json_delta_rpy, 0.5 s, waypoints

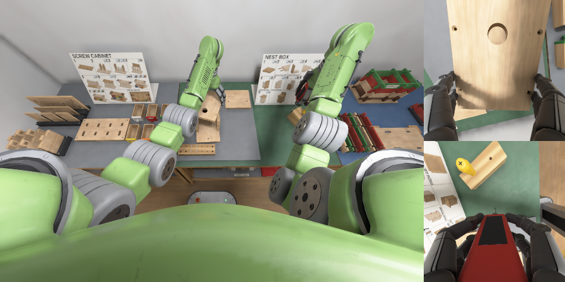R 548 -417 279, 0 -1 -100, -98 18 -1, 34, tips 19 -24 146, 18 26 145, -18 27 146, -18 -23 145. L 629 6 191, -5 2 -100, 30 95 1, 126, tips 18 76 145, 18 -73 147, -18 -74 146, -18 76 145. Base. Head 0 65. Camera 97 -3 788, 42 0 -91, 0 -100 0

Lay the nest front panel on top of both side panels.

{"right": {"position": {"x": -0.6, "y": 0.1, "z": 1.0}, "rotation": {"roll": -0.1, "pitch": -0.2, "yaw": 0.0}, "grip": 0.15, "thumb": {"thumb_x": -0.7, "thumb_y": 40.1, "thumb_z": -22.8}, "index": {"index_x": 0.0, "index_y": -52.3, "index_z": -34.8}, "middle": {"middle_x": 0.0, "middle_y": -53.9, "middle_z": -34.9}, "ring": {"ring_x": 0.0, "ring_y": 49.8, "ring_z": -33.2}}, "left": {"position": {"x": 12.1, "y": 23.1, "z": -10.5}, "rotation": {"roll": 0.0, "pitch": 0.0, "yaw": 20.6}, "grip": 0.94, "thumb": {"thumb_x": 0.1, "thumb_y": -49.5, "thumb_z": 4.5}, "index": {"index_x": 0.0, "index_y": 78.9, "index_z": -6.0}, "middle": {"middle_x": 0.0, "middle_y": 75.1, "middle_z": -4.1}, "ring": {"ring_x": 0.0, "ring_y": -76.3, "ring_z": -2.5}}, "base": {"forward": 0.1, "left": 0.2, "turn_left": 0.0}}
